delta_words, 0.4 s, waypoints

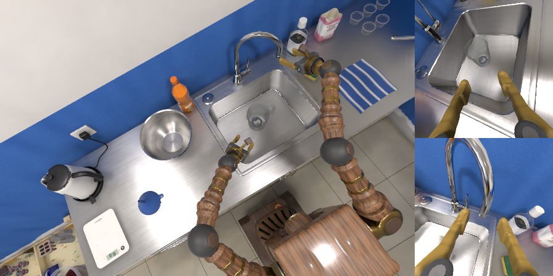R 221 871 650, -51 49 71, 81 1 58, 56. L 16 1031 330, 33 71 63, 84 9 -53, 55. Camera 2046, -14 93 33, 99 15 0

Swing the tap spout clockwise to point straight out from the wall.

R left 34 down 32 away 51 tipaway 0 L right 0 tipaway 0
